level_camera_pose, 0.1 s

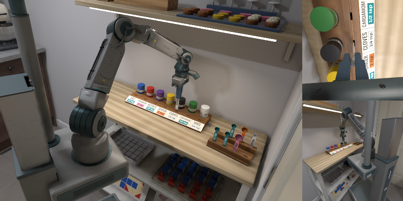R 185 573 1046, 1 100 0, -56 1 -83, 8. Base. Camera 1544, 3 50 86, 100 -6 0
R546643511501600500444501417008 B500500500

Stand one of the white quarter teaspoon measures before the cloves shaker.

R546644511501600500444501417000
